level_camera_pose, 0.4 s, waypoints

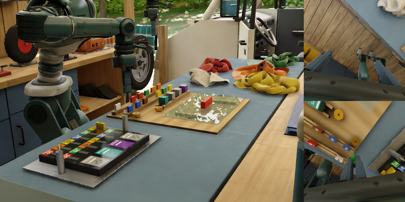R -97 318 1238, 0 100 1, 32 1 -95, 8. L 3 202 1916, 0 100 0, -3 0 -100, 110. Base. Camera 435, -1 29 96, 100 3 0
R476579560500600501532501405008 L501550729500600500497500400110 B500500500

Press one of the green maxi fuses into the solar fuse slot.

R462581532501600500489500401000
